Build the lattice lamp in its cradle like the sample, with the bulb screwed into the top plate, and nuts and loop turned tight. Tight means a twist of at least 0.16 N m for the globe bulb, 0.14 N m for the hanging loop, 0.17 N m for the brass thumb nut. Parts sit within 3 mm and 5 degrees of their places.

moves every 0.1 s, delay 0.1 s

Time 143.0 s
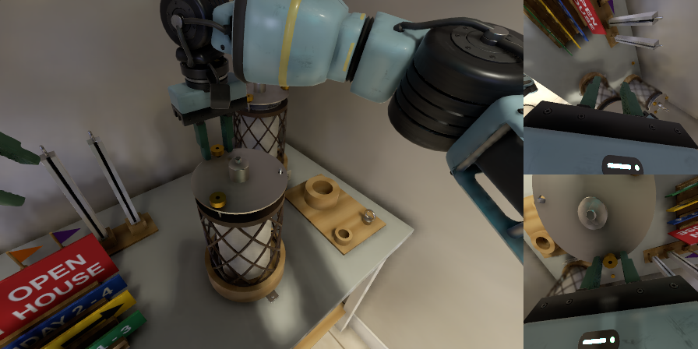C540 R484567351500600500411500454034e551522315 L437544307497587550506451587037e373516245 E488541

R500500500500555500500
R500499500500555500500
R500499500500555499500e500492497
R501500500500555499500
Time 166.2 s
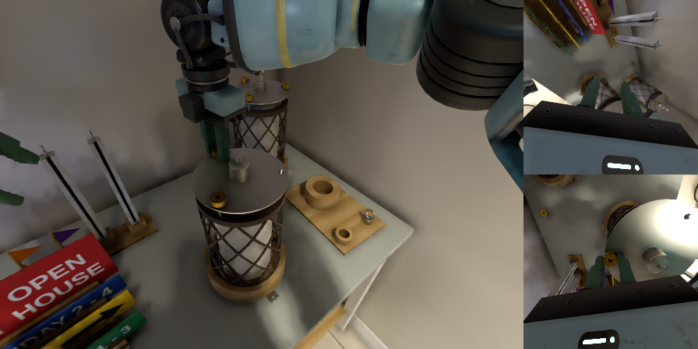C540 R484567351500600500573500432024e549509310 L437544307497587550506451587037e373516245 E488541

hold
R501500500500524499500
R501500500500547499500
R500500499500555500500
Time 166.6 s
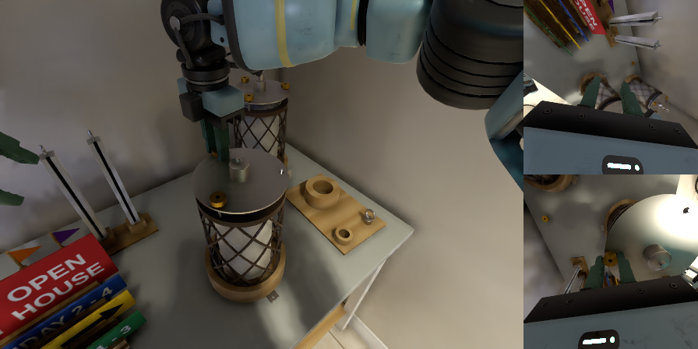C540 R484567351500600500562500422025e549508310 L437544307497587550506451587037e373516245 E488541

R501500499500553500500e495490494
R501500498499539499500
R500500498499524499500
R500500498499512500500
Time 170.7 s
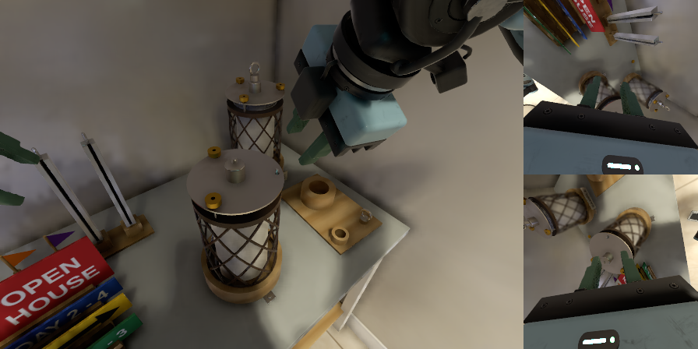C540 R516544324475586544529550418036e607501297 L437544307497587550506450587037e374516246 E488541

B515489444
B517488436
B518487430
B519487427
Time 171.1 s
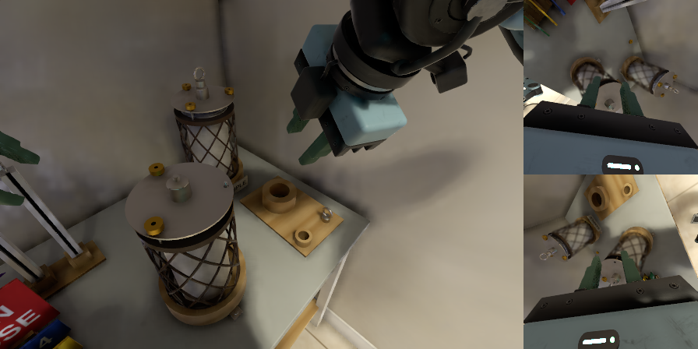C540 R516544324475587544529550418036e607501296 L437544307497587550506451587037e373516245 E488541

B519487428
B518487431
B516488436
B514490443
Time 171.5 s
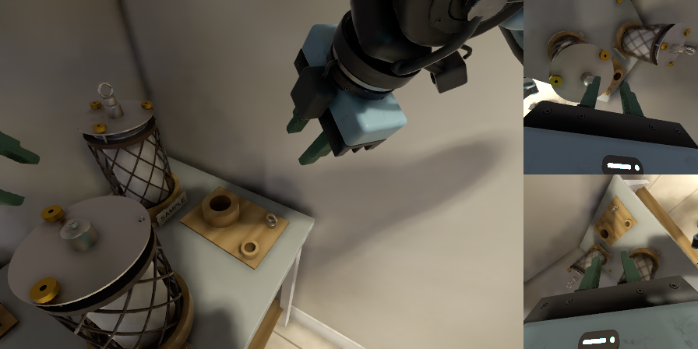C540 R516544324475587543529549418036e609501294 L437544307497587549506451587037e375516249 E488541

B512492454
B509494466
B505496479
hold
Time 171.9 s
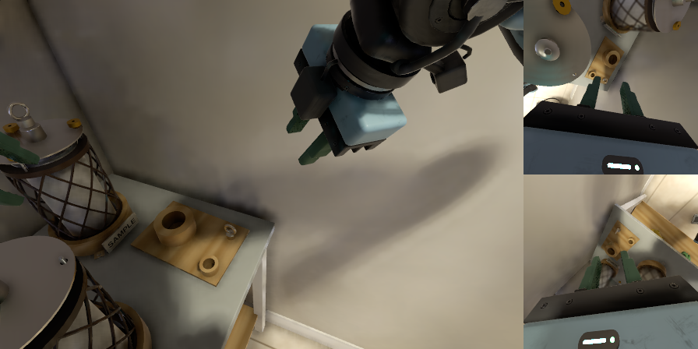C540 R516544324475587543529550418036e607501296 L437544307496587549506451587037e373516245 E488541

hold
hold
hold
hold
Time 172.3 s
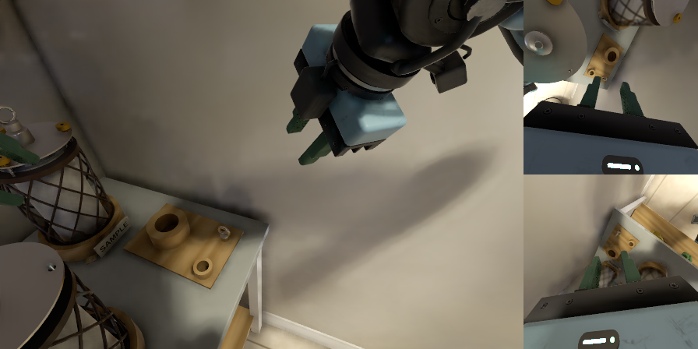C540 R516544324475587544529550418036e607501296 L437544307497587550506451587037e373516246 E488541

hold
hold
hold
E503500
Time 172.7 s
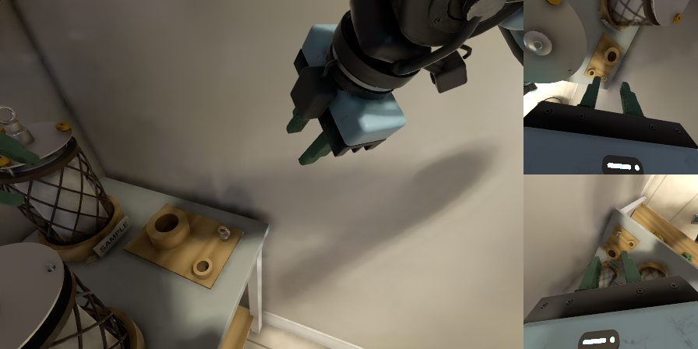C540 R516544324475587544529550418036e607501296 L437544307497587550506451587037e373516245 E488541

E522502
E552505
E582508
E598510
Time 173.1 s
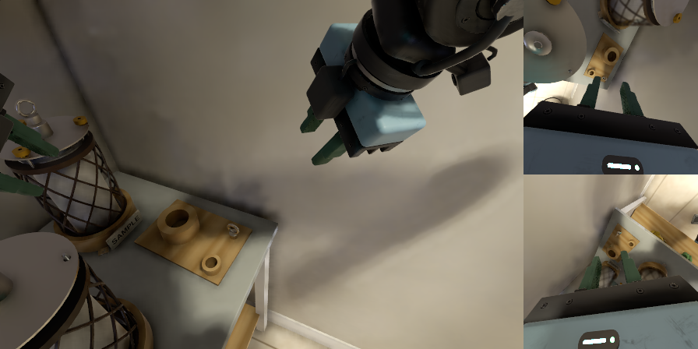C541 R524544323479587545522550416036e612501287 L443544313501587550513451586037e375515256 E492541

E594509
E569507
hold
hold
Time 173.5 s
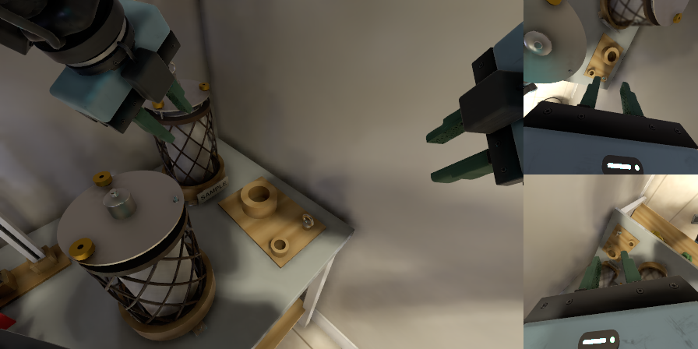C543 R556543309498587550488550414036e624500242 L478543330520587546545451574037e393515304 E515544

hold
hold
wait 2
L499501501500500500506
L496504504
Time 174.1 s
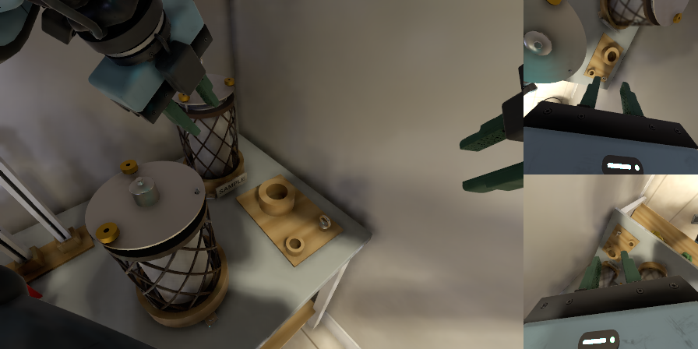C543 R560543306501587550484550415036e624500236 L484543331522587545549451572037e397515310 E518544

L492508508499500501500
L482513516496502503500
L472516524494503505500
L464516529492504506500
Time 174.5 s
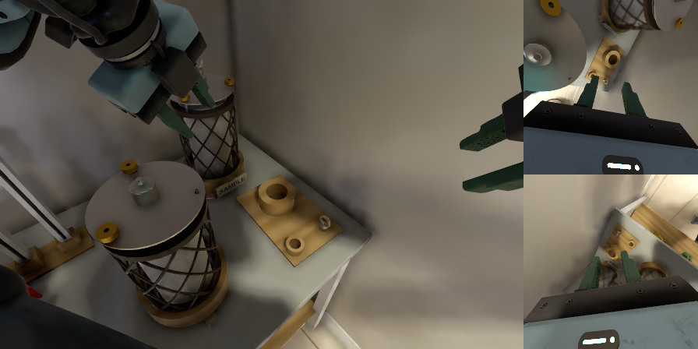C543 R560543306501587550484550415036e624500236 L480546335521588542551453572043e394518310 E518544

L461516530491505506500
L461519529492505506500e486511491
L462523528493504506500
L464526527493503505500
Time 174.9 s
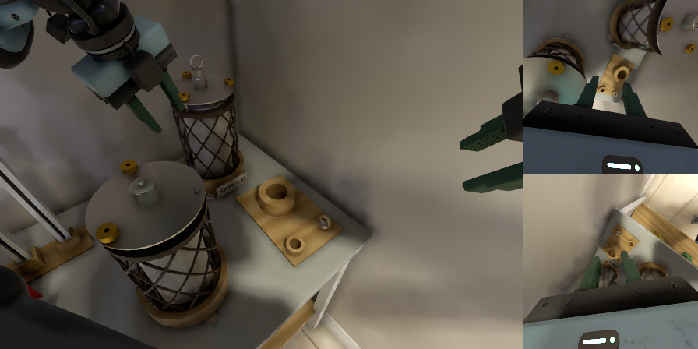C543 R560543306501587550484550415036e624500236 L463554348515594529560468573043e387525306 E518544

L465530527493503505500
L467533526494503504500
L469535526495504504500
L471535526495503504500
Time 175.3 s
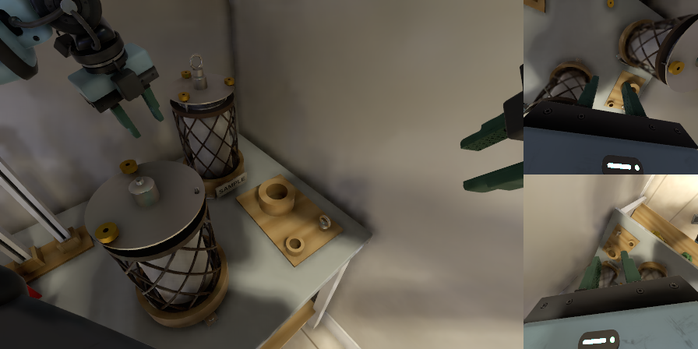C543 R560543306501587550484550415036e624500236 L448567360510598518565480573043e383531304 E518544

L472536527495503503500
L473535529496503503500
L473535529496503503500e509506508
L475535530497502503500
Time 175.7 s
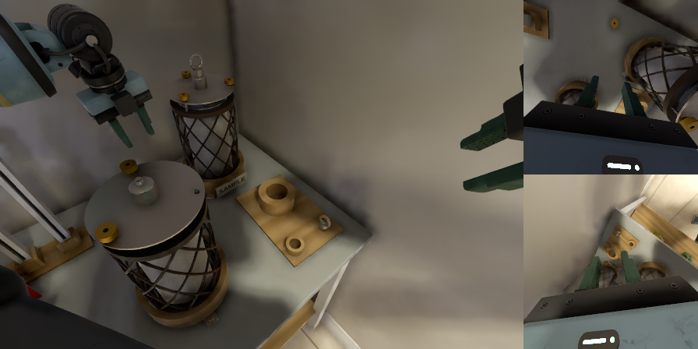C543 R560543306501587550484550415036e624500236 L434584374505599509570490571043e386536308 E518544

L476535531497502503500
L479538530497502502500
L482540527497502502500
L486545521497502502500
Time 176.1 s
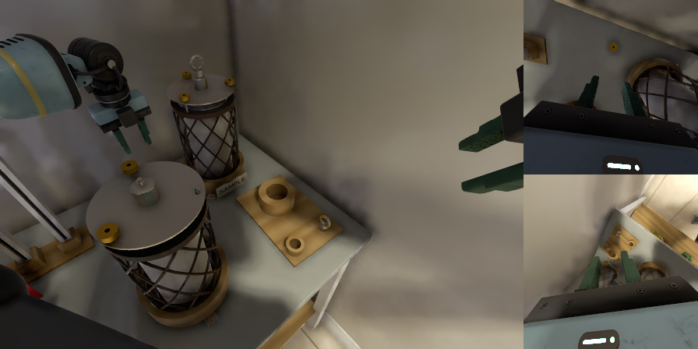C543 R560544306501587550484550415036e624500236 L425599386503600504572495569043e393541313 E518544

L491548516498502502500
L495548511
L499543506
L500532502500500500500
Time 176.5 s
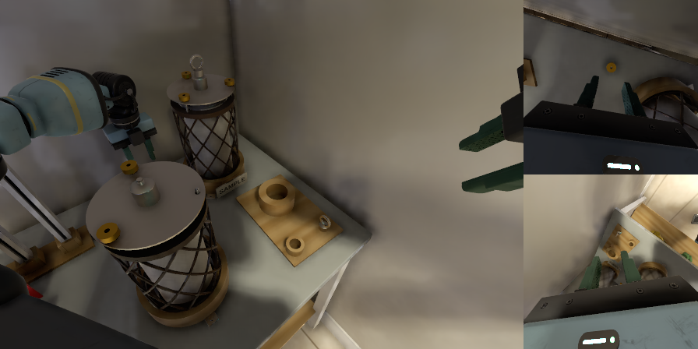C543 R560543306501587550484550415036e624500236 L420622393500600500574500567043e405553320 E518544

L501519501
L501509500
hold
hold
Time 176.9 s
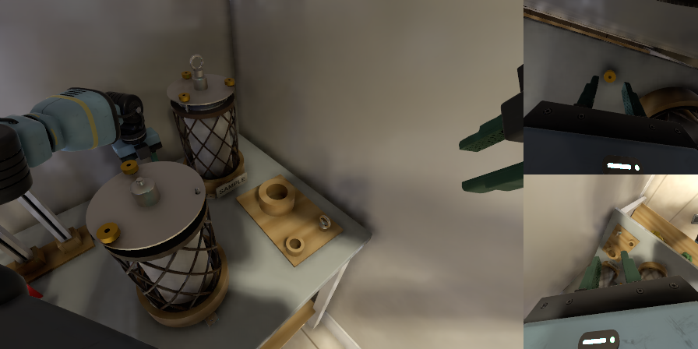C543 R560543306501587550484550415036e624500236 L420629394500600500574500567043e408555320 E518544

hold
L500504500
L500509499
L501515498
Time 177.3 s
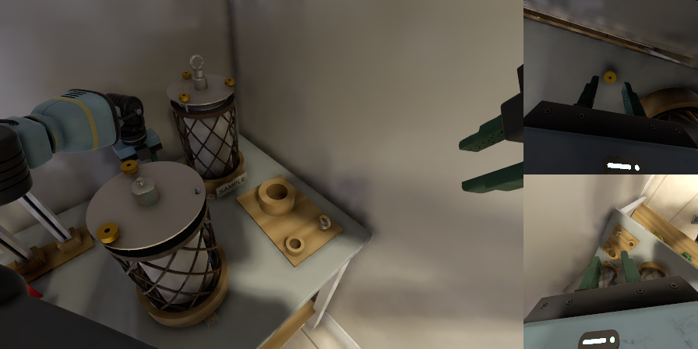C543 R560544306501587550484550415036e624500236 L420631394500600500574500567043e408556320 E518544

L501519499
L500517500
L500512500
hold
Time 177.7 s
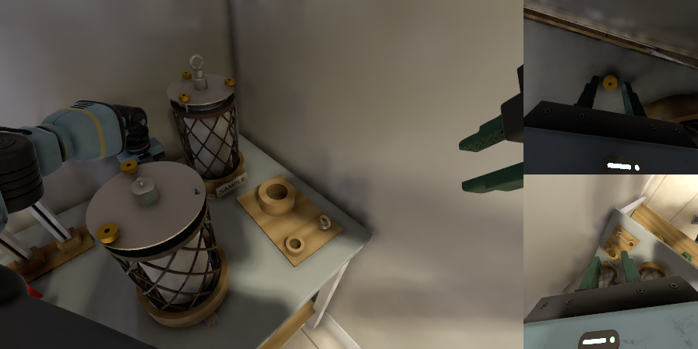C543 R560544306501587550484549415036e624500236 L420638393500600500574500567043e410560320 E518544

L500501500
L500500500500500500472
hold
hold
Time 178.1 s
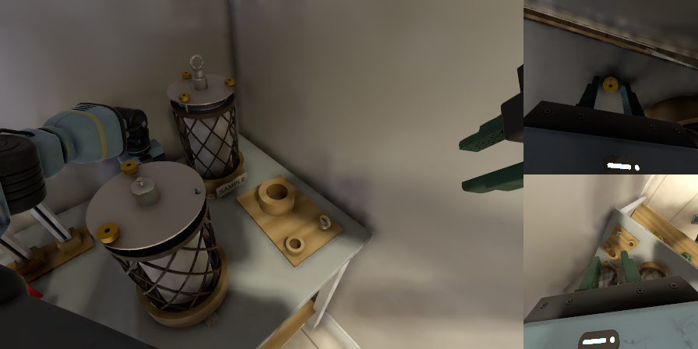C543 R560543306501587550484550415036e624500236 L420638393500600500574500567032e411560320 E518544

hold
hold
hold
L500493500
L500483500
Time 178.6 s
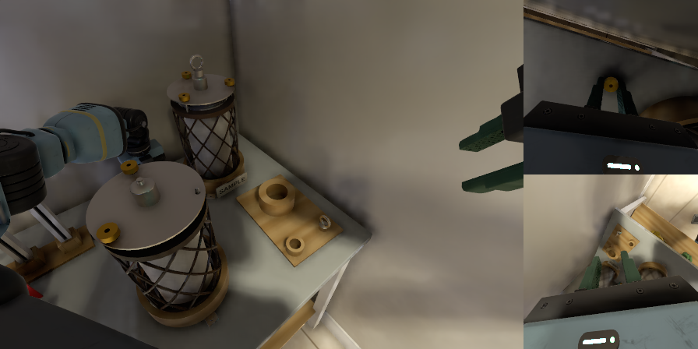C543 R560543306501587550484550415036e624500236 L420638393500600500574500567024e411560320 E518544

L500469500500499500500
L501457499500498500500
L503449497500496500500e482471495
L505446495500493500500
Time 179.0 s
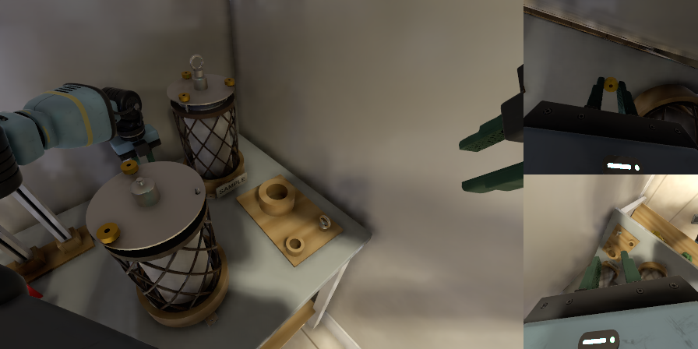C543 R560543306501587550484549415036e624500236 L421620393500600500572500570024e403550319 E518544

L507445493500489500500
L509446491500487499500
L511448488500484499500
L514449485500482499500
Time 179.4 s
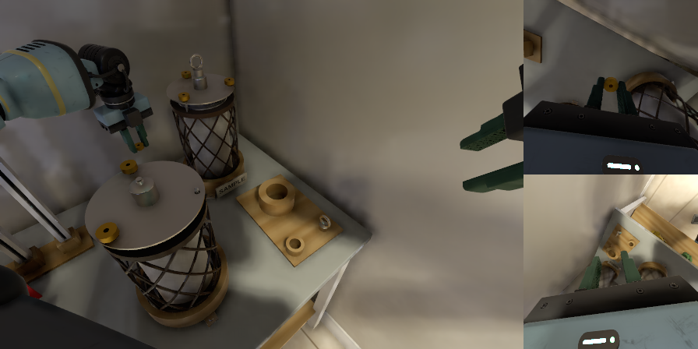C543 R560543306501587550484550415036e624500236 L424599389501600501560499580024e398542317 E518544

L518452481500482499500
L522455478499481499500
L525458475499481499500e495482494
L527462473500481499500e496482495
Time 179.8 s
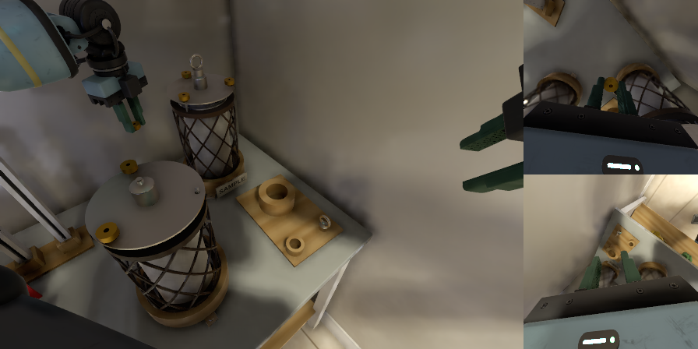C543 R560543306501587550484549415036e624500236 L433576379502600501531498595024e393532313 E518544

L530466471500480498500
L532470470500480498500
L533473470500481498500
L534477469499481498500
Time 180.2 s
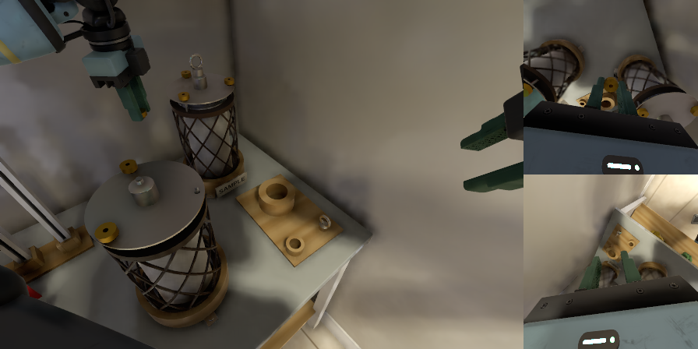C543 R560543306501587550484550415036e624500236 L445563367503600503506497600024e392527311 E518544

L534480470499480499500
L533484469499480499500e508487502
L531489468499481499500e507487501
L527495467498481500500
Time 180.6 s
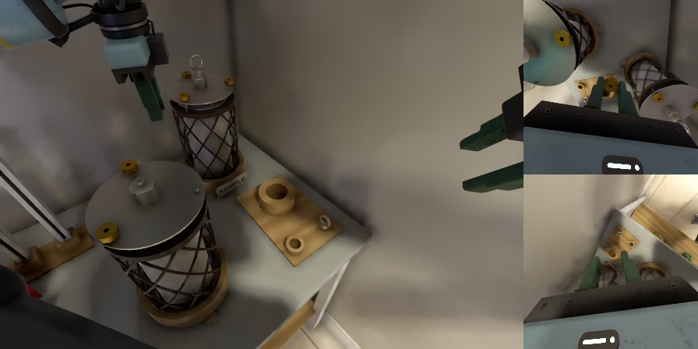C543 R560543306501586550484550415036e624500236 L460555353504600503476498597024e395523312 E518544

L523503465498480501500
L521508462498480501500
L519510460498481501500
L518510460498482502500
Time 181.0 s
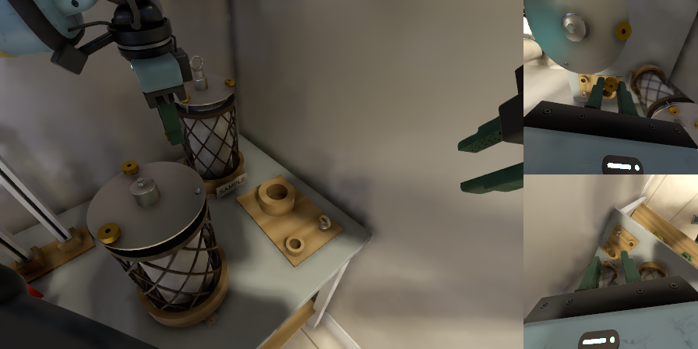C543 R560544306501587550484549415036e624500236 L470558337502600501449500586024e398520313 E518544

L517504463499484502500e508491502
L517498468499488501500e511486501
L514494477499493500500
L510492486499493500500
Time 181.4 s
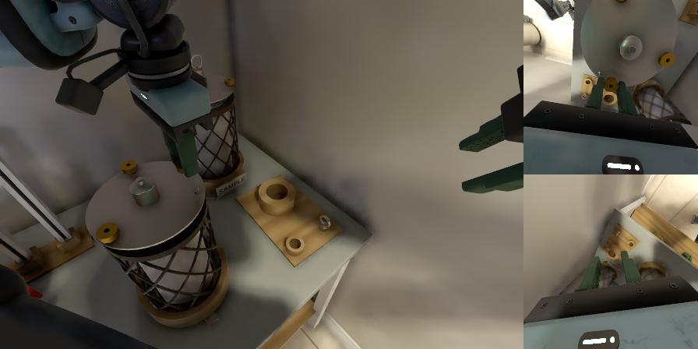C543 R560543306501587550484549415036e624500236 L477558322500600500432499574024e401516313 E518544

L505495494500477500500
L501498499500459500500
L499500500500451500500e499491495
L499500500500449500500
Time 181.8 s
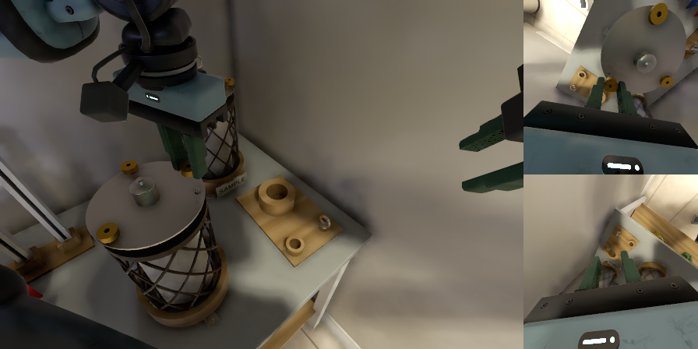C543 R560543306501587550484549415036e624500236 L479557319500600500408500538024e404512313 E518544

L500500500500449500500
L500500500500449501500e500490495
L500500501500449501500
L500499501501451500500
